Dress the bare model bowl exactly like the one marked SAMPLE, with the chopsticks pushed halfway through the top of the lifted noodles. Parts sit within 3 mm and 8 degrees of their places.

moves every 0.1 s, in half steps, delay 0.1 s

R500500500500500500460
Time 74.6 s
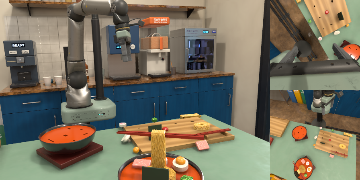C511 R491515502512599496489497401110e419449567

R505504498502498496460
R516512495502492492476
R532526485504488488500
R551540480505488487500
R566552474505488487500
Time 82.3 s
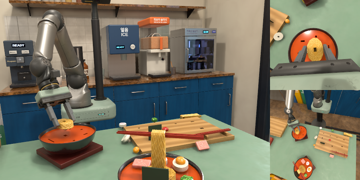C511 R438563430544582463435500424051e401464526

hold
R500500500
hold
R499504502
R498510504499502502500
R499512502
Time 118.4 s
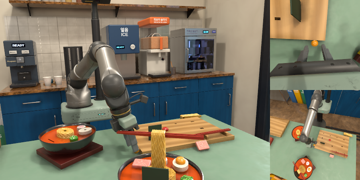C511 R496586429523597511542500409041e458503505

R502512501499500502500
R500508500
hold
R500502500
R500500500500500500460
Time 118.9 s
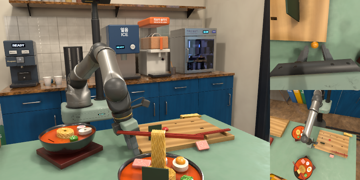C511 R496589429522597511542501409041e459505505

hold
hold
hold
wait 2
R500486500499500502500
R497470501498500504500
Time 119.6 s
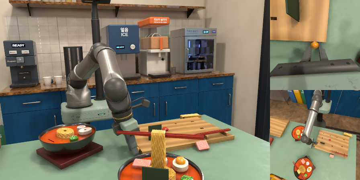C511 R496589429522597511542501409022e459505505

R487462500494498508500
R474460502490496515500
R457454505486494522500
R441450505483494527500
R429450506482494529500
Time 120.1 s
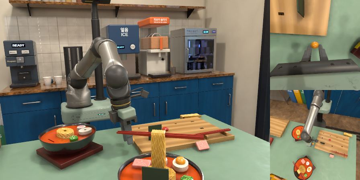C511 R491579429511599504544499410022e461497511

R424450507482494529500e514456550
R419450507483494532500
R419450507483494532500
R421456508484494530500
R426462508484494530500
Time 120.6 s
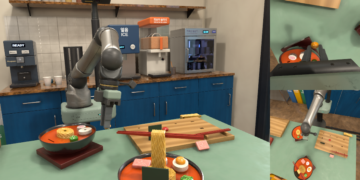C511 R470565431483598487550497414022e463484525

R436470505485494528500
R449480503487494525500
R463496501491496522500
R477508501492498519500
R488518501494498511500
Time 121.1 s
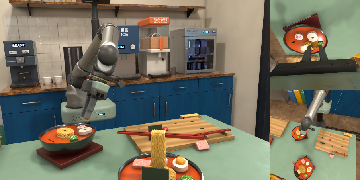C511 R454558433462589474555499417022e467480534

R495522502
R498516499499500502500
hold
hold
hold
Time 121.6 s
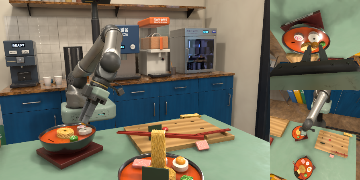C511 R452562433457586471556500417022e470482535

hold
R499504502
R497510501501500498500
R500512500
R500512500
R500510500
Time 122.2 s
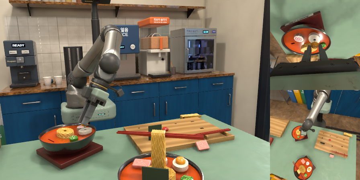C511 R452564433458586471556500417022e469482534

R500510500
R500510500
R500510500
R500512500
R500510500
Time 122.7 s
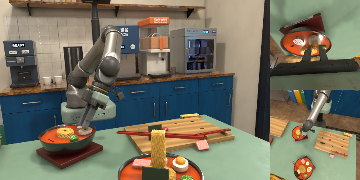C511 R452567433458586471556500417022e470483534

R500506500
hold
hold
R500502500500500500510
R500498500500500500507
hold
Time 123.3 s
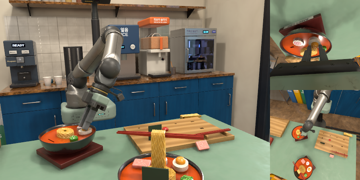C511 R452568433458586471556500417031e470484534

hold
hold
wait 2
R508482506
R518468514501500498500
R531468523503502490500
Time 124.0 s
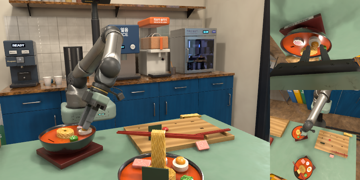C511 R452566433458586471556500417029e470483534

R544480532506506480500
R559492547508506472500
R569502559510506469500
R577508565510508467500
R581512570510508467510
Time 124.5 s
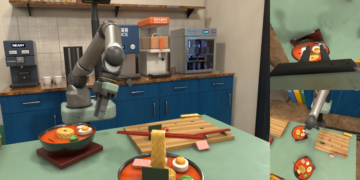C511 R466562444474594478552494415029e465475541

R582516572510506469500
R583516570510506472500e492482528
R583516570510506472500
R583518570509506473500
R580516571511506474500
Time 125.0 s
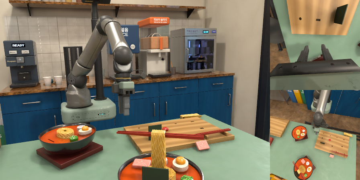C511 R489566464501599487543488411039e462469548

R581516570511506474500
R580516571511506474500
R580516571511506474500
R581518570511506474500
R579518569514506473500
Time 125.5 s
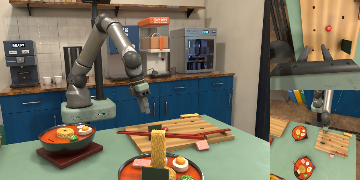C511 R512570483525597496535488407039e460466553

R582516568514506473500
R582516568514506473500e507504499
R581518570515506472500e509508496
R580520567516506470500
R571518558515506472500
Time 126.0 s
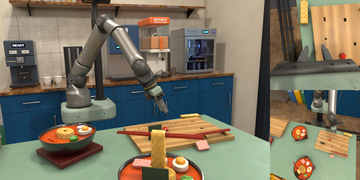C511 R535575503548587506526492404039e461467553

R563516549514504473500
R551514536513504475500
R541516526510504481500
R532518517507502488500
R525520509
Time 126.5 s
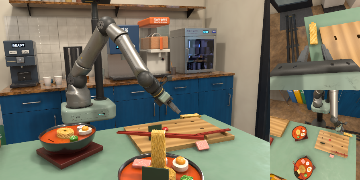C511 R551580515567573513521499402039e464471546

R514514503
hold
hold
hold
R508510502
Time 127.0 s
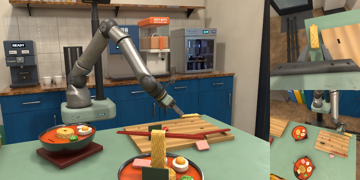C511 R554583516569571514521499402039e466474545

R516520504
R518522505
R516516504
R513512505502498501500
R510508503
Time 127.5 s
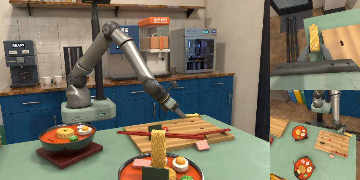C511 R558587517569571514521500402039e469477544

R504506500
hold
R502500501
R500500500501500498461
R500500500
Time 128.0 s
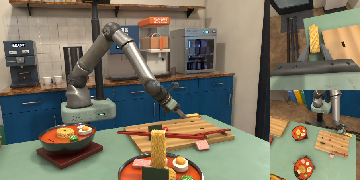C511 R559588517569571515521500402039e471478543

hold
hold
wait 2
R498484499497500501500
R495468497496500503500
R483458489491498509500e484472530
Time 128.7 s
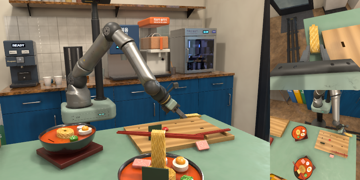C511 R559587517569571515521500402029e470477544

R469458477484496517500
R451456465481494524500
R433454451477494526500
R421454443477492526500
R414456439477492526500
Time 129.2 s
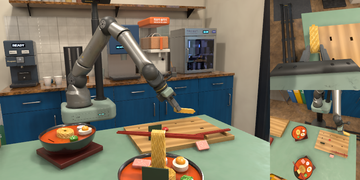C511 R548575509556583506526489404029e464469553

R412460436479494527500
R411462437482494526500
R411462437483492525500
R410464435483492525500e485488512
R409464437483492525500
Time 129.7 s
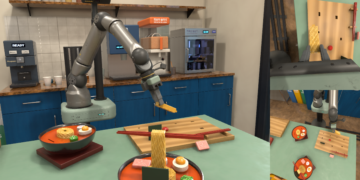C511 R524564492534594492537479410029e456462559

R409466437485492524500
R408466434485492524500
R408466434485494524500
R409468437484494526500
R409468437486492527500
